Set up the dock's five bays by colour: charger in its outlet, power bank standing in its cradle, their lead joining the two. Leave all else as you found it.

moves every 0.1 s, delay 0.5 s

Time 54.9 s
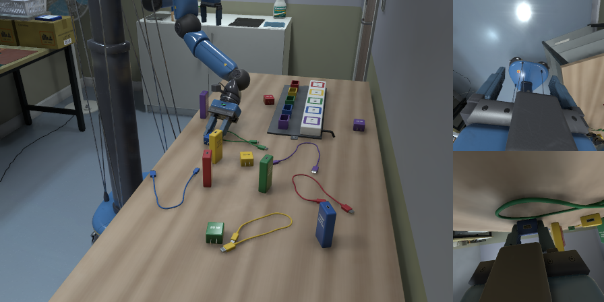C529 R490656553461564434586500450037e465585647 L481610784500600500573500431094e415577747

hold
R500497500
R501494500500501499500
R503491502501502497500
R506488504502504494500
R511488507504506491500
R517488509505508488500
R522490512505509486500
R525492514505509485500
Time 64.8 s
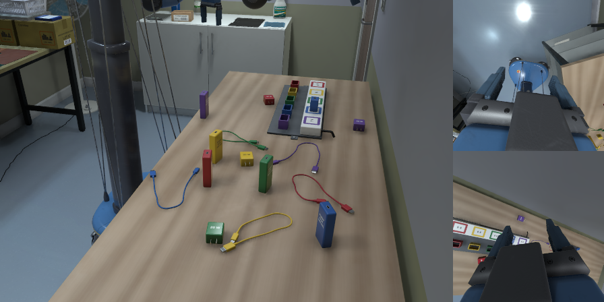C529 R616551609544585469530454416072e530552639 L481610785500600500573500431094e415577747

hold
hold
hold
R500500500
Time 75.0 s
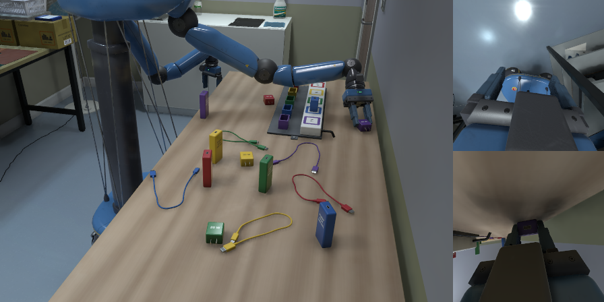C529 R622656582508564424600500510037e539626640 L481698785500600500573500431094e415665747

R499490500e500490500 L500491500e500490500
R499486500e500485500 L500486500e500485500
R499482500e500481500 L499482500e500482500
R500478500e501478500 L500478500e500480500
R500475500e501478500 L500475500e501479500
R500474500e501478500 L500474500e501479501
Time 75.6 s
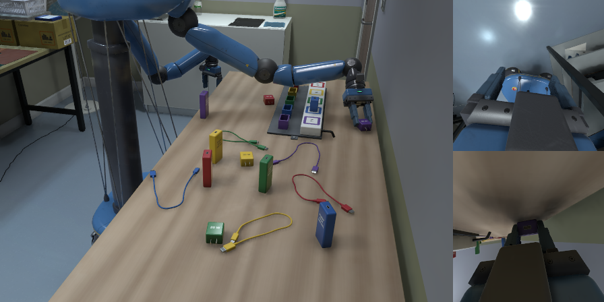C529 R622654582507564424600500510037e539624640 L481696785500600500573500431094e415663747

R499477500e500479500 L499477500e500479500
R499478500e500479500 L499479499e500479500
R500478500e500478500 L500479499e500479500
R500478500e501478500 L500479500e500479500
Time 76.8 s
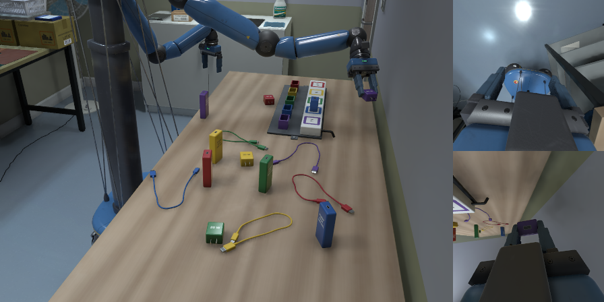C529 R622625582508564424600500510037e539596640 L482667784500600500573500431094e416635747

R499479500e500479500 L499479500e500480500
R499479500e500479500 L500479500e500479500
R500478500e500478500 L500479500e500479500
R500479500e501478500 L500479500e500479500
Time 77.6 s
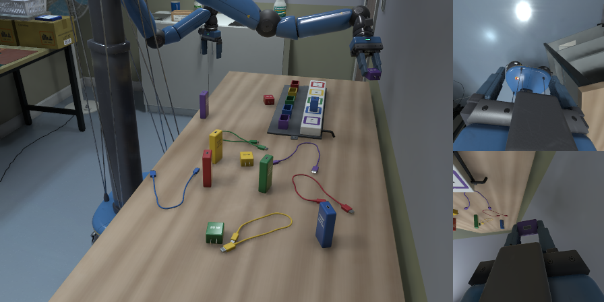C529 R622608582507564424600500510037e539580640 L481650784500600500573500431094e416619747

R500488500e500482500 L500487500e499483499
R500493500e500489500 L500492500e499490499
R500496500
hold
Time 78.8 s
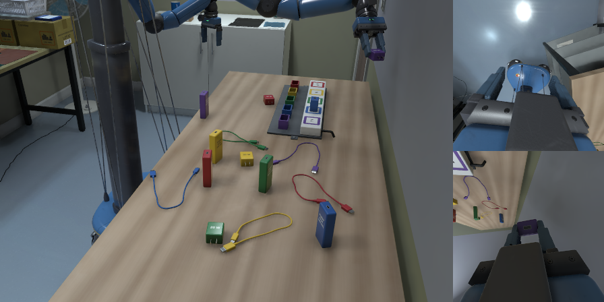C529 R622593582507564424600500510037e539563640 L481635784500600500573500431094e415602747

R486511549510505490500
R485511550510505490500
R485511550510505490500
R485510551511505490500
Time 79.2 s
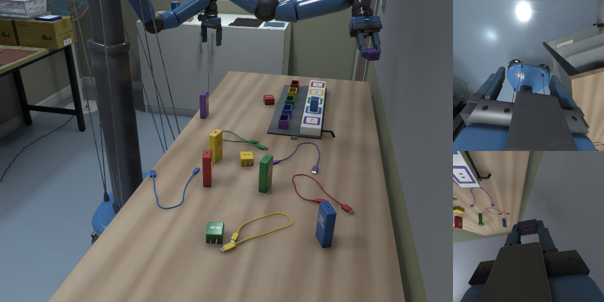C529 R619596592509569428600492506037e536570644 L481635784500600500573500431094e415602747

R485510551511505490500
R485511551511505489500
R485511551511505489500
R485510551511505490500
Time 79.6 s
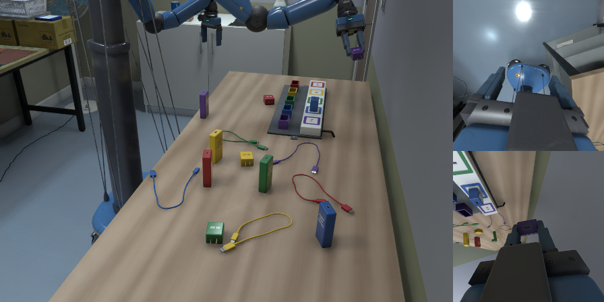C529 R613601614516577438597477496037e527581652 L481635785500600500573500431094e415602747

R485509550511504490500
R485509550510504490500
R484509550510504490500
R484509551511504490500
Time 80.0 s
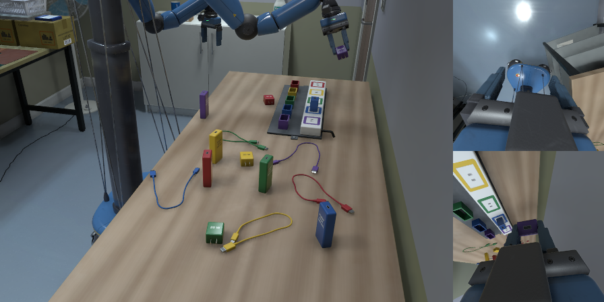C529 R606606637525583450591463484037e518589659 L481635784500600500573500431094e415602747

R485509550511504490500
R485508550511504490500
R484508550511504490500
R484508550511504490500
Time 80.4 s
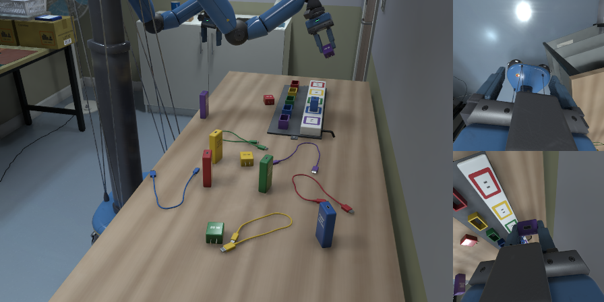C529 R599610660536585462583452472037e508596665 L481635784500600500573500431094e415602747

R484508550512504490500
R484508550512504490500
R483508548511504490500
R485506543510503491500
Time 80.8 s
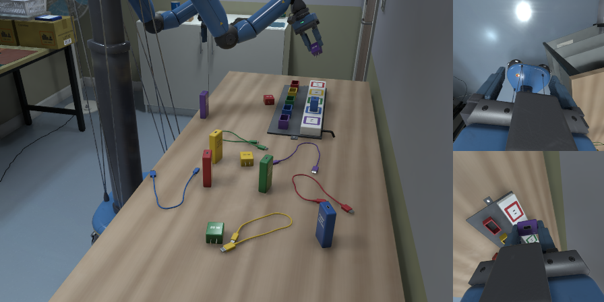C529 R592614682547584473573446458037e499601670 L481635784500600500573500431094e415602747

R488505537509502492500
R491504527506502494500
R494502516504501497500
R497501507
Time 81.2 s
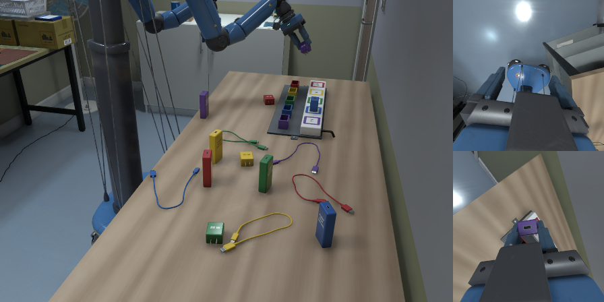C529 R584617704558580484561444444037e489604673 L481635785500600500573500431094e415602747

hold
hold
hold
R500499500
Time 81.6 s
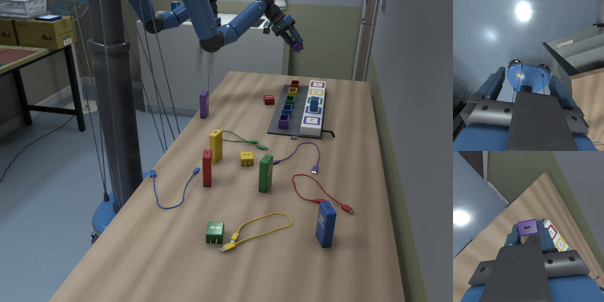C529 R580619717565575490554445437037e485605675 L481635785500600500573500431094e415602747

R500499500500500499500
R500498500
hold
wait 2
B498498497
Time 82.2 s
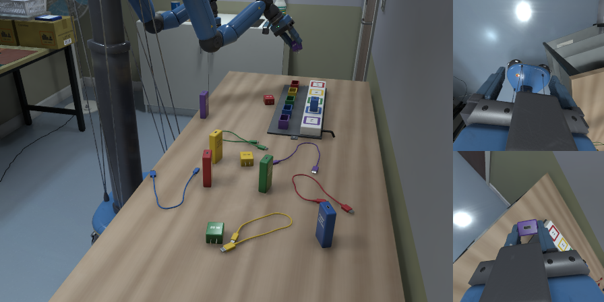C529 R580619717565575491554445436037e485605675 L481635785500600500573500431094e415602747

R500500500 B492493488
B485486476
B477479465
B471474456
B466471449
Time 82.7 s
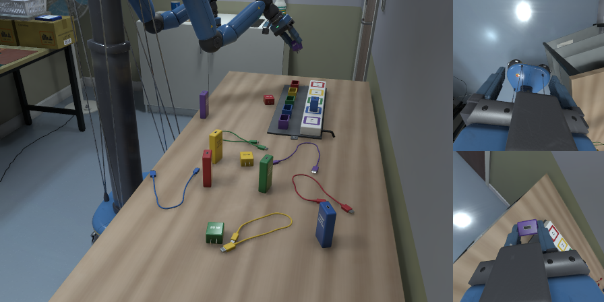C529 R580619716565575490554445436037e485605674 L482635784500600500572500431094e416602746

B464469446
B464470446
B467472449
B471476455
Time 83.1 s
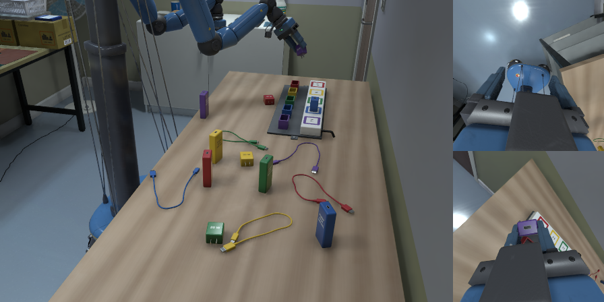C529 R583619693564575485548444432037e484605661 L490636769500600500567500425094e420602738

B477480464
B484485474
B492492486
B497496493
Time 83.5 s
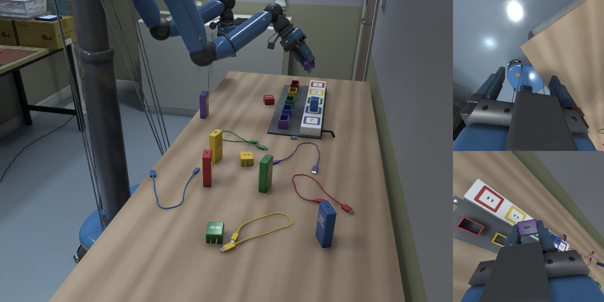C529 R581619641561575475537445425037e479605628 L502635731500600500553500415094e428602714

B498492490
B495482479
B491472468
B487465459
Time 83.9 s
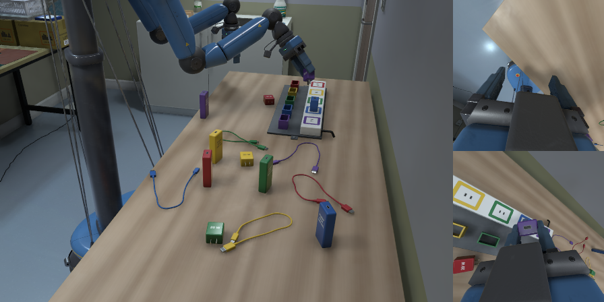C529 R576619611558575469529445421037e472605606 L506635708500600501545500410094e432602697

B485459453
R499500495501500500500 B483457449
B483457448
B485459450
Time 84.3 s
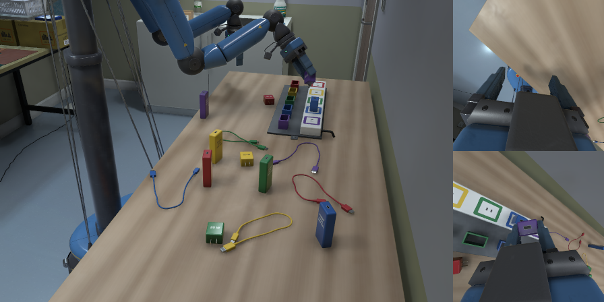C529 R575619596556575464524444421037e471605593 L512636697500600499539499408094e437602687

B487463455
B488468461
B491475469
B494483479
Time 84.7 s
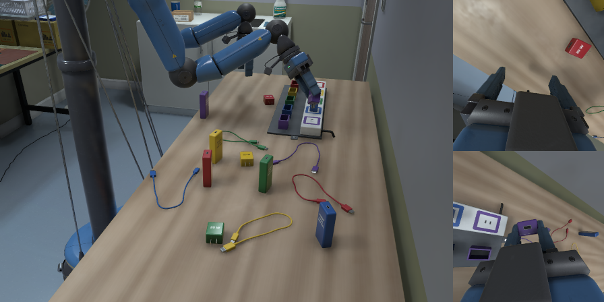C529 R569620546550575457511445417037e466605563 L522635656500600500524500403094e446602661

B498493490
hold
hold
hold
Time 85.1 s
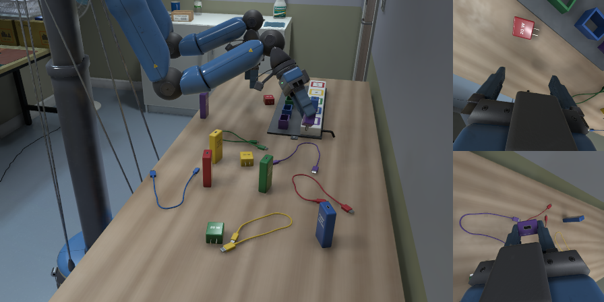C529 R558620511544575452501445416037e458605540 L525635626500600501512501401094e450602640

hold
hold
hold
hold
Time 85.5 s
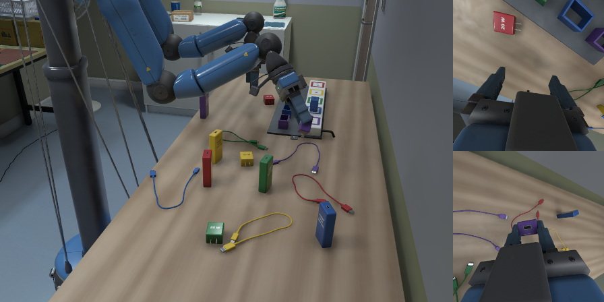C529 R556619507544575451500445416037e457605536 L525635622500600500510500401094e451602637

hold
hold
R501500506501500499500
R503502511503501499500
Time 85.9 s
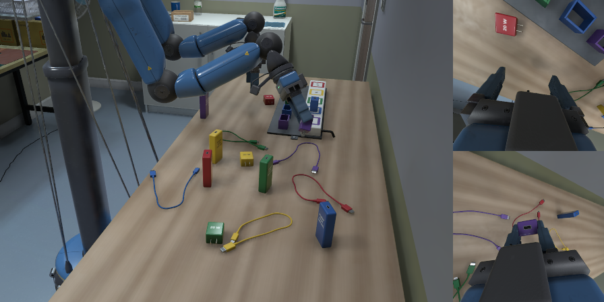C529 R557619507543575451500445416037e457605537 L526635622500600500510500401094e451602637

R506504521504501498500
R509505531506501496500
R511506540508502495500
R512506545509503495500
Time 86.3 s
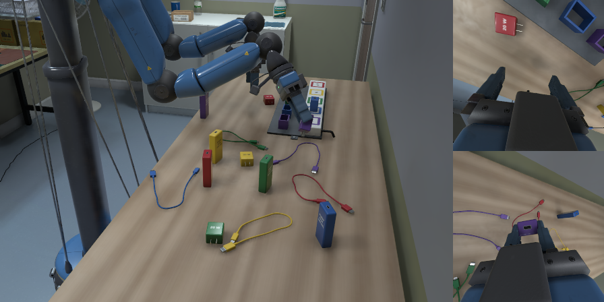C529 R557619508544575451499446416037e457605537 L526635623500600500511500401094e451602637

R513507547510502495500
R513507546510502494500
R512507545510502494500
R512507546510502494500
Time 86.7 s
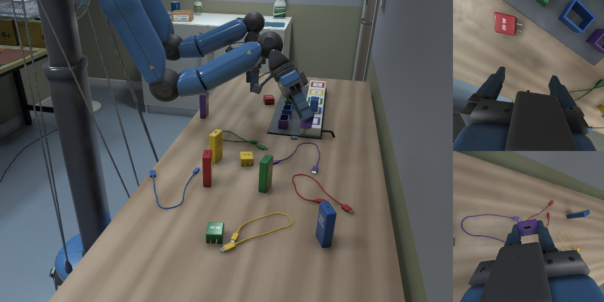C529 R560621518546577455495452412037e458604539 L526635622500600500510500401094e451602637

R513507546510503495500
R513508547510503495500
R512511546510502494500
R511513543510502494500
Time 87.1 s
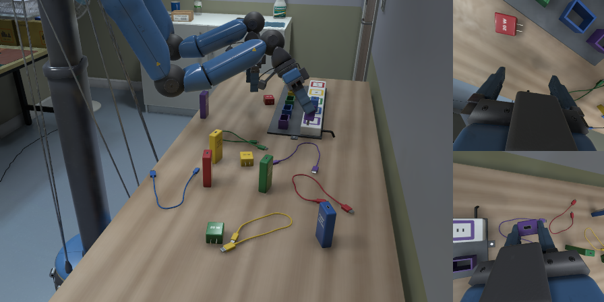C529 R566625542552579466488468406037e461602545 L526635623500600500510500401094e451602637

R510514537510502494500
R508513531509502495500
R505512521507502496500
R503509512505501498500
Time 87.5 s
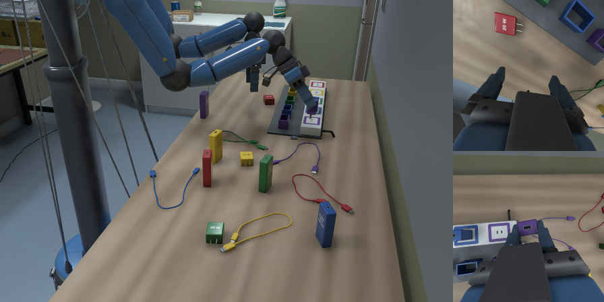C529 R571628560556579474482481403037e464601550 L526635622500600500510500401094e451602637

R501504504
hold
hold
hold
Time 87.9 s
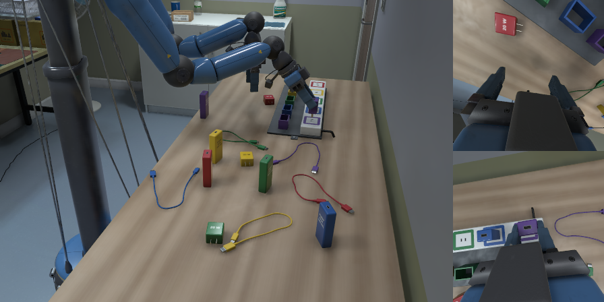C529 R575635576562577483477498403037e466599555 L526635623500600500510500401094e451602637

hold
hold
R500500499
hold
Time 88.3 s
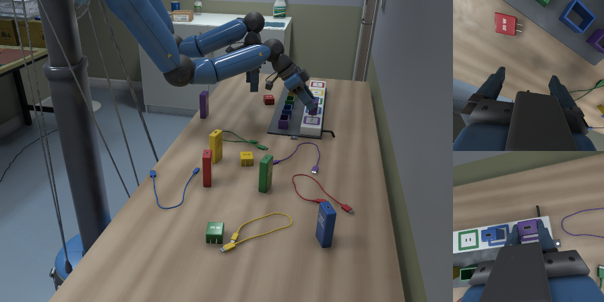C529 R576636577562577485477500403037e466599555 L526635622500600500510500401094e451602637

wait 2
R499501500501500499500
R499503500502500499500
R500505500502500500500
R500506499502500500500
R500505500502500500500
R500506500
